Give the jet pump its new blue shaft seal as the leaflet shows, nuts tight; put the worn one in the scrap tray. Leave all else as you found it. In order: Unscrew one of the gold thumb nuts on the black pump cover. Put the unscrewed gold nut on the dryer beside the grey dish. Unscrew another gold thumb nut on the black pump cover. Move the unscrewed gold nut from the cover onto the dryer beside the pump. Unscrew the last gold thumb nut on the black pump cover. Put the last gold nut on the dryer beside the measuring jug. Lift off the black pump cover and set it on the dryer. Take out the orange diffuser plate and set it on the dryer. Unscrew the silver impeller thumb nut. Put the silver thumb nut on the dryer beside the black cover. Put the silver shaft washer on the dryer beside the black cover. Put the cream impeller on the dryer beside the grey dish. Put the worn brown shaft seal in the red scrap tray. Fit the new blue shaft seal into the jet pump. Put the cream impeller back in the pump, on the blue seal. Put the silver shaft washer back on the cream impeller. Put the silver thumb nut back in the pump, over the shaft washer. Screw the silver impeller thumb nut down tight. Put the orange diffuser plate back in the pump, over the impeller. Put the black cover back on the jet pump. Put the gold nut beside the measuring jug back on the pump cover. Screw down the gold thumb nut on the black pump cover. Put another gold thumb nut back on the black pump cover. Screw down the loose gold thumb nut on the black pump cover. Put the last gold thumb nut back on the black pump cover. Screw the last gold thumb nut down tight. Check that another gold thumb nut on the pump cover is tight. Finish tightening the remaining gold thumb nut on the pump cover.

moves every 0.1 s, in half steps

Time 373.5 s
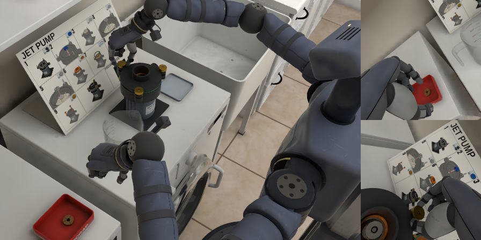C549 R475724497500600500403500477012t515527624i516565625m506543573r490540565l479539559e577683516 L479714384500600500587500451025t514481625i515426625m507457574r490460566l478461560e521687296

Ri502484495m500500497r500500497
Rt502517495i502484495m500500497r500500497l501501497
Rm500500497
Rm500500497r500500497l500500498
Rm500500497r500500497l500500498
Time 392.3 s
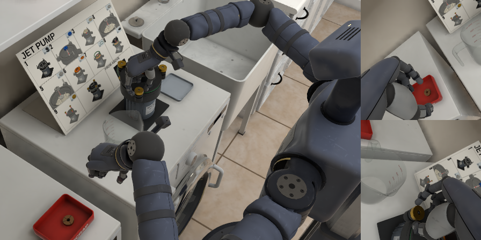C549 R491724468500600500403500476016t506525624i525567626m506544569r490541562l479540556e581679519 L479714384500600500587500451025t514481625i515426625m507457574r490460566l478461560e520687296

Rt494510500i506491499
Rt505513499i497488497
Rt512516498i491484495
Rt516511499
Ri492487495
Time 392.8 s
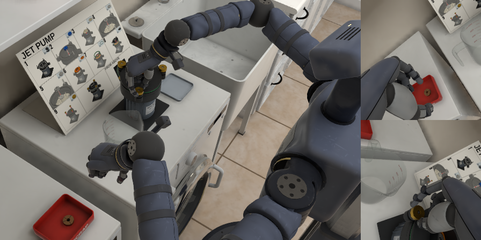C549 R491723468500600500403500477003t502534625i530558625m506544569r490541562l479540556e581679519 L479714384500600500587500451025t514481625i515426625m507457574r490460566l478461560e520687296

Rt515512498
Rt515513497i492487494
Rt515514495i492486493
Rt516515495
Rt516516494i494485493
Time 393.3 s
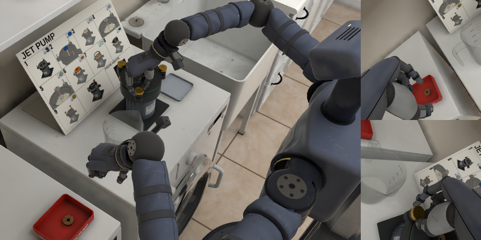C549 R491724467500600500403500476006t504531624i523560625m506544569r490541562l479540556e581679519 L479714384500600500587500451025t514481625i515426625m507457574r490460566l478461560e520687296

Ri495485494
Rt516518494
Rt512498501i495502500
Rt513496501i497504500
Rt511495501i497506500
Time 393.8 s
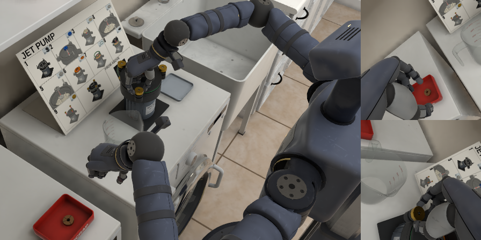C549 R491724467500600500403500476012t508527624i516564626m506544569r490541562l479540556e581679519 L479714384500600500587500451025t514481625i515426625m507457574r490460566l478461560e520687296

Rt503497500i501503500
Rt493499500i508501500
Rt486503500i514497500
Rt484508500i515493500
Rt490509499i509492499
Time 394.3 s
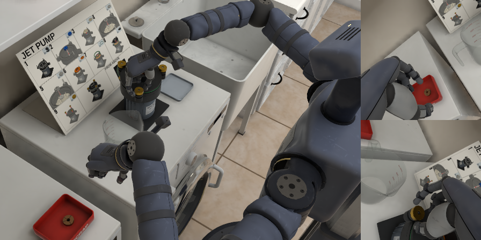C549 R491723468500600500403500476014t503526625i529565626m506544569r490541562l479540556e581679519 L479714384500600500587500451025t514481625i515426625m507457574r490460566l478461560e520687296

Rt500512499i500489498
Rt510515498i492485496
Rt514516497i491483494
Rt515511499i492487496
Rt516511498i493487495
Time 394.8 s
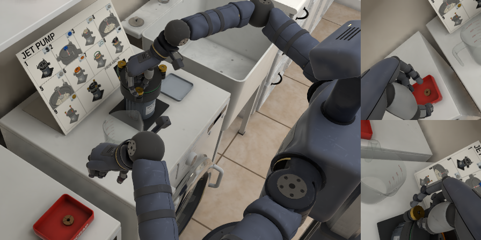C549 R491723468500600500403500477003t502534624i530558625m506544569r490541562l479540556e581679519 L479714384500600500587500451025t514481625i515426625m507457574r490460566l478461560e520687296

Rt515512497i492487494
Rt515513496i492486493
Rt515515495
Rt516516495i493486494
Rt517517495
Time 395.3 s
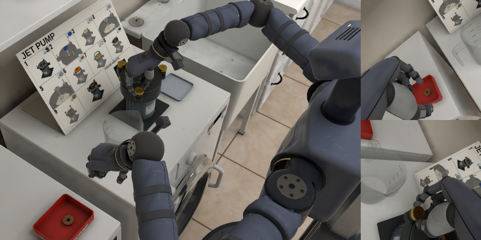C549 R491724467500600500403500476006t504531624i524560625m506544569r490541562l479540556e581679519 L479714384500600500587500451025t514481625i515426625m507457574r490460566l478461560e520687296

Rt517517495i496484494
hold
Rt512497501i495503500
Rt512494501i496506500
Rt510495500i497506499
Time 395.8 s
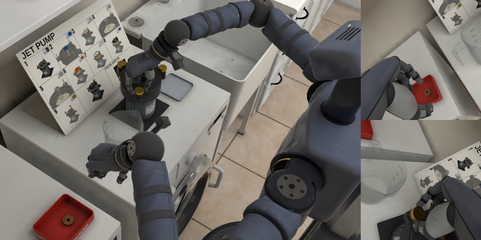C549 R491724468500600500403500476015t512526625i516566626m506544569r490541562l479540556e581679519 L479714384500600500587500451025t514481625i515426625m507457574r490460566l478461560e520687296

Rt499498499i504503499
Rt489502500i512499500
Rt484506500i515494500
Rt486508500i512492500
Rt496510499i504491499
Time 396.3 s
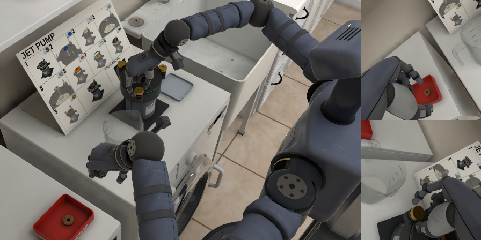C549 R491723468500600500403500477010t500529625i531563625m506544569r490541562l479540556e581679519 L479714384500600500587500451025t514481625i515426625m507457574r490460566l478461560e520687296

Rt507514499i496487497
Rt514517498i491483495
Rt516511499i492487496
Ri492487495
Rt515512497i492487494
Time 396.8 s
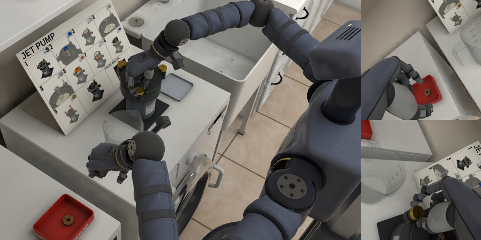C549 R491723468500600500403500477003t503533625i529558625m506544569r490541562l479540556e581679519 L479714384500600500587500451025t514481625i515426625m507457574r490460566l478461560e520687296

Rt515513497
Rt515514495i492486493
Rt516515495
Rt516516494i493485493
Rt516517495i495485494
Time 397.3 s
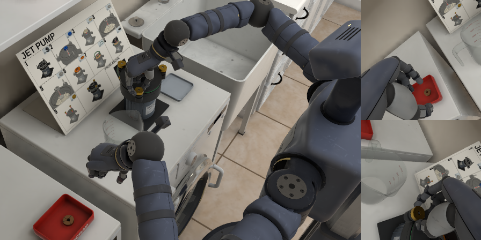C549 R491724467500600500403500476007t504531624i522561625m506544569r490541562l479540556e581679519 L479714384500600500587500451025t514481625i515426625m507457574r490460566l478461560e520687296

Rt516518495i497484494
Rt512498501i497502500
Rt513496501i498505500
Rt512495500i498506500
Rt502497500i502503500
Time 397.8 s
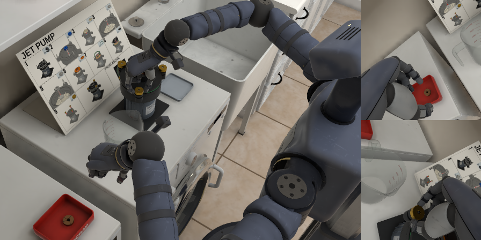C549 R491724468500600500403500476016t516525624i515567625m506544569r490541562l479540556e581679519 L479714384500600500587500451025t514481625i515426625m507457574r490460566l478461560e520687296

Rt491500500i508500500
Rt485504500i514496500
Rt485508500i515493500
Rt492509500i508492500
Rt503512499i499488498
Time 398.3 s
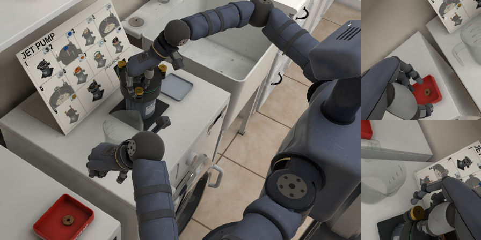C549 R491724468500600500403500477008t499530625i532562625m506544569r490541562l479540556e581679519 L479714384500600500587500451025t514481625i515426625m507457574r490460566l478461560e520687296

Rt511516498i491484495
Rt514516497i491483494
Rt515511499i492487495
Rt515511498
Rt515512497i492487494
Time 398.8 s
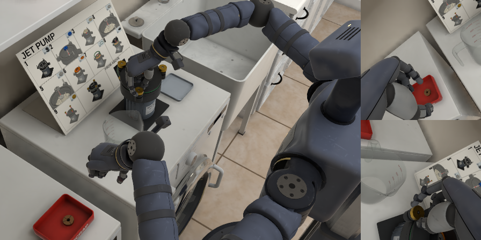C549 R491723468500600500403500477004t503533625i528559626m506544569r490541562l479540556e581679519 L479714384500600500587500451025t514481625i515426625m507457574r490460566l478461560e520687296

Rt516513496i493486494
Rt516515495i493486493
Rt516516494i493486493
Rt516517494i494485493
Ri495484494
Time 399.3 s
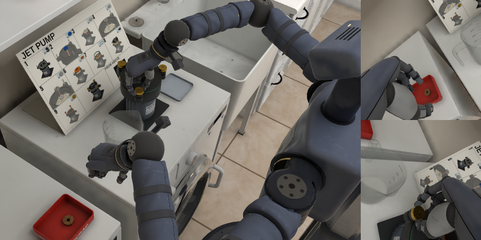C549 R491724467500600500403500476008t505531623i521562625m506544569r490541562l479540556e581679519 L479714384500600500587500451025t514481625i515426625m507457574r490460566l478461560e520687296

Rt516518495
Rt512497501i496504500
Rt512494501i497506500
Rt508494501i500506500
Rt497498500i506503500
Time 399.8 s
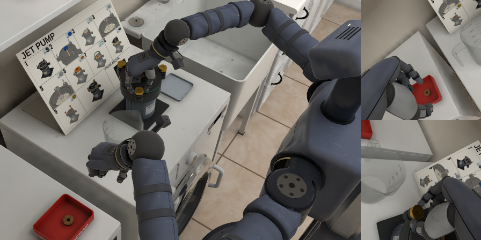C549 R491724468500600500403500476017t516525625i515568625m506544569r490541562l479540556e581679519 L479714384500600500587500451025t514481625i515426625m507457574r490460566l478461560e520687296

Rt488502500i513498500
Rt484507500i515493500
Rt488509500i511491500
Rt498511500i502490499
Rt509515498i494486496
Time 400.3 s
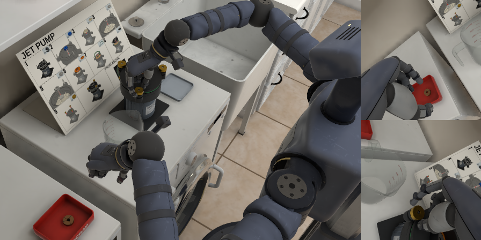C549 R491723468500600500403500476005t499532625i532560625m506544569r490541562l479540556e581679519 L479714384500600500587500451025t514481625i515426625m507457574r490460566l478461560e520687296

Rt514516497i491483494
Rt516511498i492487495
hold
Rt515512497i492487494
Rt515513497i492487494
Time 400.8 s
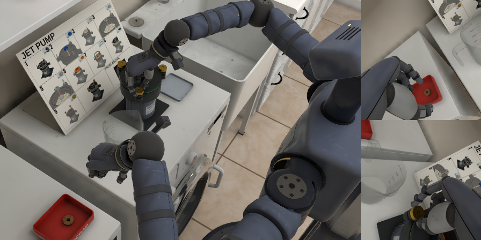C549 R491724468500600500403500476004t503532625i528559625m506544569r490541562l479540556e581679519 L479714384500600500587500451025t514481625i515426625m507457574r490460566l478461560e520687296

Rt516514495i492486493
Rt516515495
Rt517516494i495485493
hold
Rt516518495i497484494
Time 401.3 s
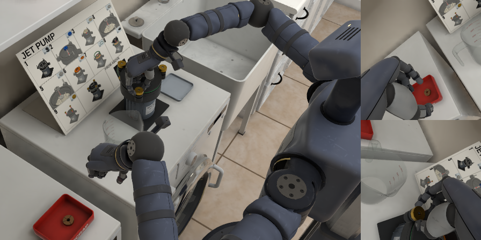C549 R491724467500600500403500476008t505530623i519562625m506544569r490541562l479540556e581679519 L479714384500600500587500451025t514481625i515426625m507457574r490460566l478461560e520687296

Rt512498501i496503500
Rt512495501i496506500
Rt511495501i498506500
Rt500498500i503503500
Rt490501500i510499500
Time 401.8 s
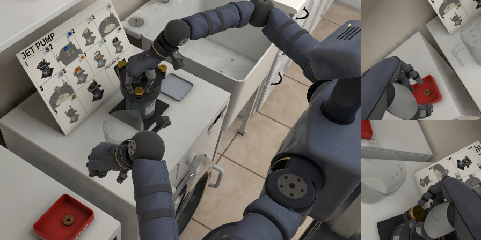C549 R491724468500600500403500476017t516524625i516568625m506544569r490541562l479540556e581679519 L479714384500600500587500451025t514481625i515426625m507457574r490460566l478461560e520687296

Rt484505500i514495500
Rt486508500i514492500
Rt494509500i506491500
Rt505513499i497488498
Rt513516498i491484495
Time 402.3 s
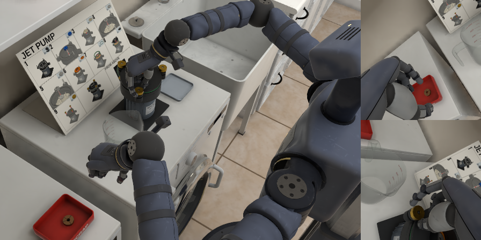C549 R491723468500600500403500477003t500533625i531558625m506544569r490541562l479540556e581679519 L479714384500600500587500451025t514481625i515426625m507457574r490460566l478461560e520687296

Rt516512499i492486495
Rt515511498i492487495
Rt515511497
Rt515513497i492486494
Rt515514495i493486493
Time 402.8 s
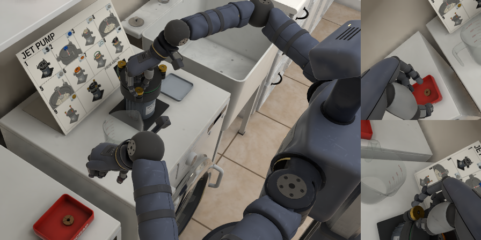C549 R491724468500600500403500476005t504532625i527559626m506544569r490541562l479540556e581679519 L479714384500600500587500451025t514481625i515426625m507457574r490460566l478461560e520687296

Rt516515495i493486493
Rt516516494i494485493
Rt516517495i495485494
Rt516518495
Rt512498501i495502500
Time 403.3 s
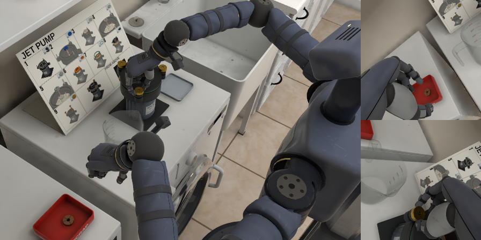C549 R491724467500600500403500476008t505530624i519562625m506544569r490541562l479540556e581679519 L479714384500600500587500451025t514481625i515426625m507457574r490460566l478461560e520687296

Rt513496501i496504500
Rt511494501i496506500
Rt503497500i501503500
Rt493499500i508501500
Rt486504500i514497500
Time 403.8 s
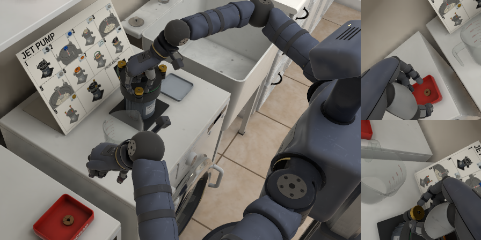C549 R491723468500600500403500476018t514524625i518568626m506544569r490541562l479540556e581679519 L479714384500600500587500451025t514481625i515426625m507457574r490460566l478461560e520687296

Rt484508500i514493500
Rt490509499i509492499
Rt500511499i500489498
Rt510515498i493485496
Rt514516497i491483494
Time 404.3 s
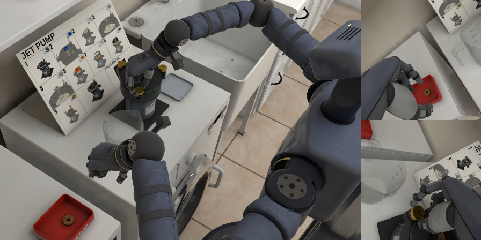C549 R491724468500600500403500477003t501534625i530558625m506544569r490541562l479540556e581679519 L479714384500600500587500451025t514481625i515426625m507457574r490460566l478461560e520687296

Rt515511499i492487496
Rt515511498i492487495
Rt515512497i492487494
Rt515513496i492486493
Rt516515495
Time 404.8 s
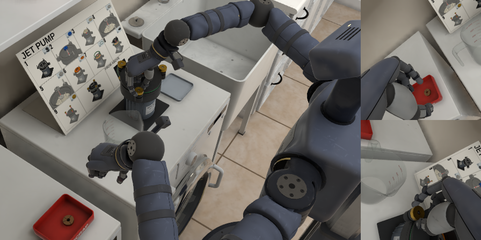C549 R491724468500600500403500476005t504532624i526559625m506544569r490541562l479540556e581679519 L479714384500600500587500451025t514481625i515426625m507457574r490460566l478461560e520687296

Rt516516495i493486494
Rt516517495
Rt516517495i496484494
Rt517518494
Rt512497501i496503500
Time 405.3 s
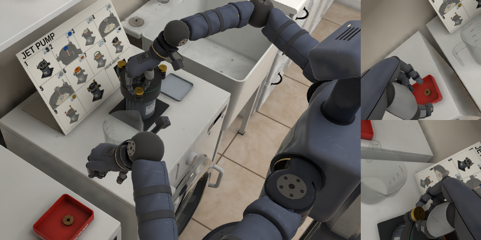C549 R491724467500600500403500476009t504530624i518562625m506544569r490541562l479540556e581679519 L479714384500600500587500451025t514481625i515426625m507457574r490460566l478461560e520687296

Rt513495501i498506500
Rt511495501i499506500
Rt499498500i505503500
Rt488502500i511499500
Rt484506500i515494500
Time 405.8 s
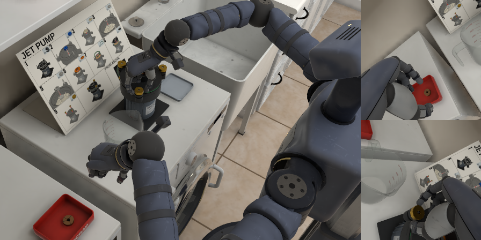C549 R491724468500600500403500476017t511524625i521568626m506544569r490541562l479540556e581679519 L479714384500600500587500451025t514481625i515426625m507457574r490460566l478461560e520687296

Rt486508500i512492500
Rt496510499i504491499
Rt507514499i495487497
Rt514517497i491483494
Rt516511498i492486495
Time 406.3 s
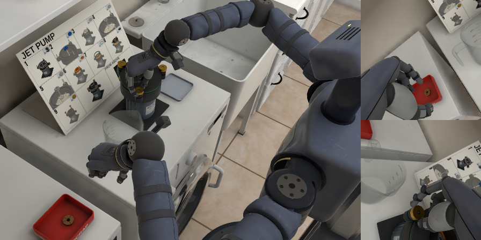C549 R491723468500600500403500477002t501534625i530558625m506544569r490541562l479540556e581679519 L479714384500600500587500451025t514481625i515426625m507457574r490460566l478461560e520687296

hold
Rt515512497i492487494
Rt515513497
Rt515514496i492486494
Rt516515495i493486493
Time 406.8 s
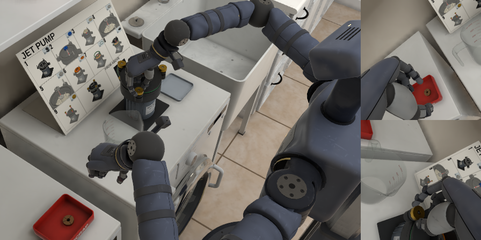C549 R491724468500600500403500476005t504532624i526560625m506544569r490541562l479540556e581679519 L479714384500600500587500451025t514481625i515426625m507457574r490460566l478461560e520687296

Rt516516494i493485493
Rt516517494
Rt516518494i497484494
Rt512498501i496502500
Rt513496501i497505500
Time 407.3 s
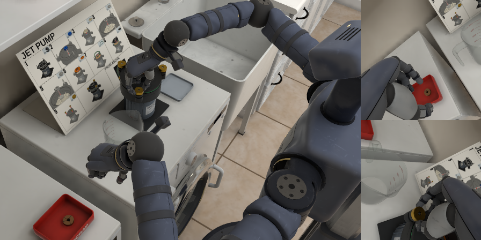C549 R491724467500600500403500476010t506528624i517563625m506544569r490541562l479540556e581679519 L479714384500600500587500451025t514481625i515426625m507457574r490460566l478461560e520687296

Rt512495501i498506500
Rt502497500i502503500
Rt491500500i509500500
Rt485504500i514496500
Rt485508500i515493500
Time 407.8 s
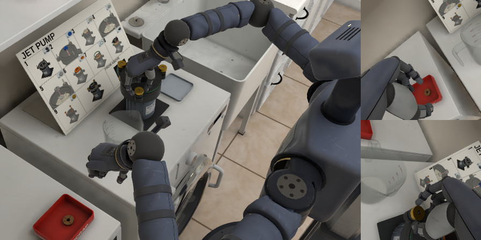C549 R491724468500600500403500476016t507525625i524567625m506544569r490541562l479540556e581679519 L479714384500600500587500451025t514481625i515426625m507457574r490460566l478461560e520687296

Rt492509500i508492500
Rt503512499i499489498
Rt511516498i491484495
Rt513517497i490483494
Rt515511498i492487495
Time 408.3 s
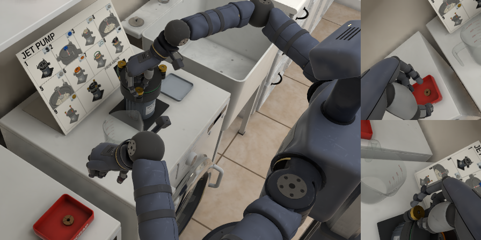C549 R491723468500600500403500477003t501534625i529558625m506544569r490541562l479540556e581679519 L479714384500600500587500451025t514481625i515426625m507457574r490460566l478461560e520687296

Rt515511498
Rt516512497i493487494
Rt516514496
Rt516515495i493486493
Ri493485493
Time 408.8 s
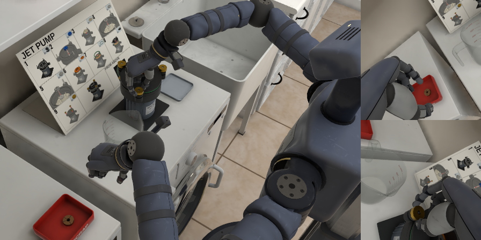C549 R491724468500600500403500476006t504532624i525560625m506544569r490541562l479540556e581679519 L479714384500600500587500451025t514481625i515426625m507457574r490460566l478461560e520687296

Rt516516494
Ri496484494
Rt517518494
Rt512497501i497504500
Rt512495501i497507500
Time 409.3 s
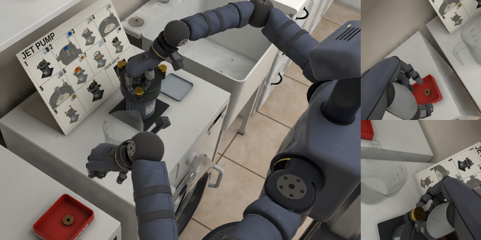C549 R491724467500600500403500476010t505529623i517562625m506544569r490541562l479540556e581679519 L479714384500600500587500451025t514481625i515426625m507457574r490460566l478461560e520687296

Rt509496501i499506500
Rt497499500i506502500
Rt488502500i513498500
Rt484507500i515493500
Rt489509500i511492500
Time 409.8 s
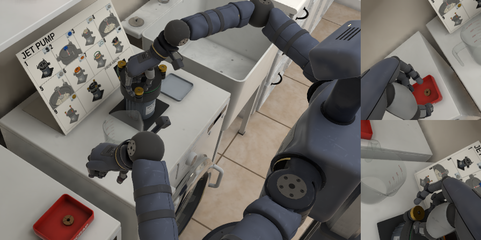C549 R491724468500600500403500476016t507525625i525567625m506544569r490541562l479540556e581679519 L479714384500600500587500451025t514481625i515426625m507457574r490460566l478461560e520687296

Rt498511500i502490499
Rt509514498i494486496
Rt513516497i490483494
Rt516511498i492487495
hold
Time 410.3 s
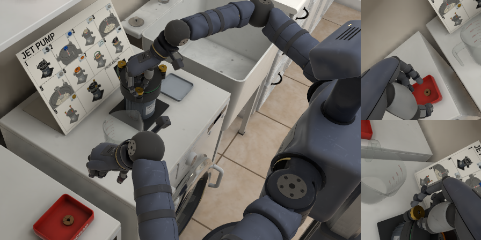C549 R491724468500600500403500477003t502533625i529558625m506544569r490541562l479540556e581679519 L479714384500600500587500451025t514481625i515426625m507457574r490460566l478461560e520687296

Ri493487494
Rt515513497i492487494
Rt515514495
Rt516515495i493486494
Rt517516494
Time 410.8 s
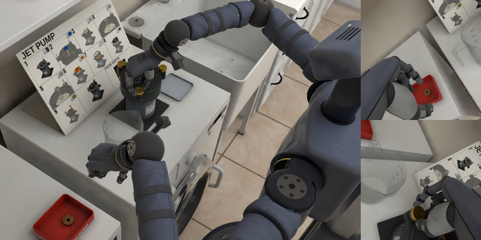C549 R491724467500600500403500476007t504531624i523561625m506544569r490541562l479540556e581679519 L479714384500600500587500451025t514481625i515426625m507457574r490460566l478461560e520687296

Ri496484494
Rt516518495
Rt511498501i495503500
Rt512495501i496506500
Rt511495501i497506500
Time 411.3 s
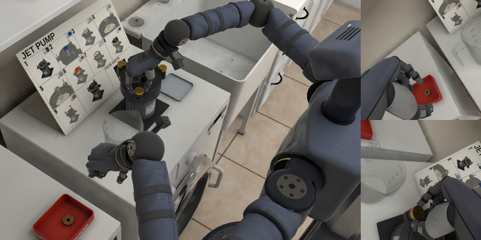C549 R491724468500600500403500476015t514525625i515567626m506544569r490541562l479540556e581679519 L479714384500600500587500451025t514481625i515426625m507457574r490460566l478461560e520687296

Rt501498500i503503500
Rt490501500i510499500
Rt484505500i515495500
Rt485508500i513492500
Rt494509499i506491499
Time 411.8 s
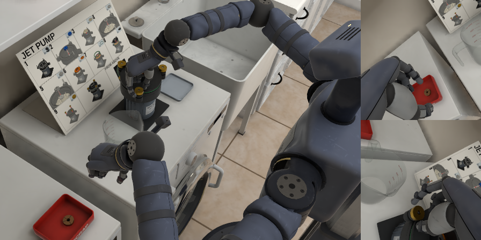C549 R491723468500600500403500477009t499529625i531562626m506544569r490541562l479540556e581679519 L479714384500600500587500451025t514481625i515426625m507457574r490460566l478461560e520687296

Rt505513499i497488497
Rt513516498i491484495
Rt516511499
hold
Rt515512498
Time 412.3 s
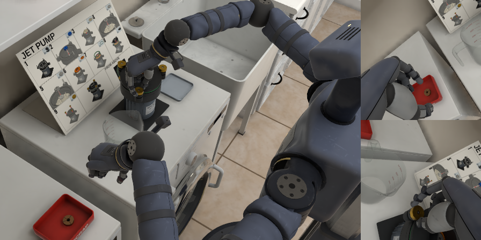C549 R491723468500600500403500477004t503533625i529558626m506544569r490541562l479540556e581679519 L479714384500600500587500451025t514481625i515426625m507457574r490460566l478461560e520687296

Rt515512497i493487494
Rt515513496i492486493
Rt515514495i491486493
Rt516515494
Rt516516495
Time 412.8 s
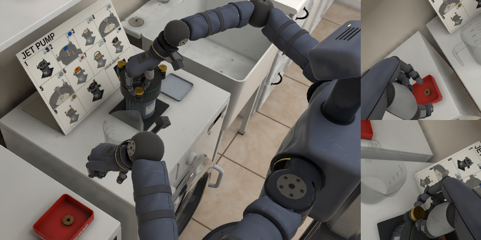C549 R491724467500600500403500476008t505530624i521561625m506544569r490541562l479540556e581679519 L479714384500600500587500451025t514481625i515426625m507457574r490460566l478461560e520687296

Rt516517495i497485494
Rt512518495
Rt511511497i498491496
Rt510499500i499501499
Rt510494501i499507500
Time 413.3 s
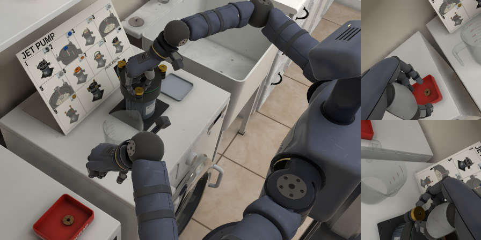C549 R491724467500600500403500476012t508527624i518564625m506544569r490541562l479540556e581679519 L479714384500600500587500451025t514481625i515426625m507457574r490460566l478461560e520687296

hold
Ri499503500
Ri499501500
Rt501499500
Rt500501500
Rt500501500i499501500m500499503r500500502l500499501
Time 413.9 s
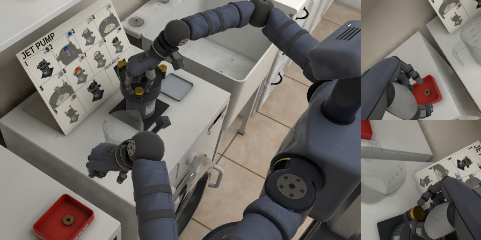C549 R491724468500600500403500477018t515524624i517569625m506544569r490541562l479540556e581679519 L479714384500600500587500451025t514481625i515426625m507457574r490460566l478461560e520687296

Rt500501500i498501500m500499505r500498503l500500502
Rt500501500r500499504l500499503
Rt500505500i499497500l500499503
hold
Rt500502500i500496500
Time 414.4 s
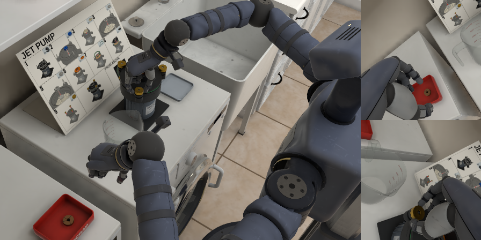C549 R491723468500600500403500476014t515527625i515568625m506543574r490540566l478539560e581679519 L479714384500600500587500451025t514481625i515426625m507457574r490460566l478461560e520687296

Rt500499500i500496500
Ri500496500
Rt500502500i500499500
Rt501510498i501494499m500500499r500500499l501500499
Rt501517496i502488497m500500497r500500497l501500497
Rt502519494i503485495
Ri502485495m500500497r500500497l501500497
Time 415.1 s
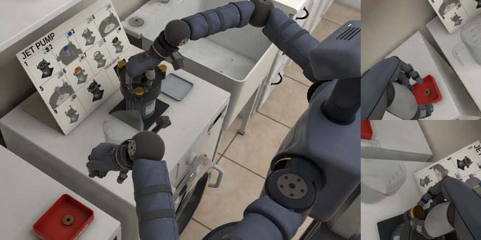C549 R491724468500600500403500477011t516529624i516565625m506543571r490540564l479539557e581679519 L479714384500600500587500451025t514481625i515426625m507457574r490460566l478461560e520687296

Rt501518495i502483495m500500497r500500497l501500497
Ri502484495m500500497r500500497
Rm500500497r500500497l500500498
Rm500500497r500500497l500500498
hold
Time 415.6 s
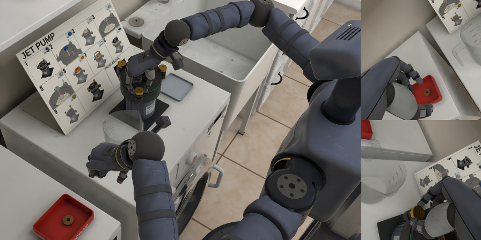C549 R491724468500600500403500477011t515528624i515565625m507544566r490540559l479539553e581679519 L479714384500600500587500451025t514481625i515426625m507457574r490460566l478461560e520687296

Rm500500497r500501498l500501498
hold
hold
Rm500501499r499501499l500501499
hold
hold
Rm500501499r500501499l500501499
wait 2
Rt501515496i502485496m500500501r500500501l500500501
Rt500500499i500500499m500499502r500499502l500499502
Rt500495500i501505500m500499503r500499503
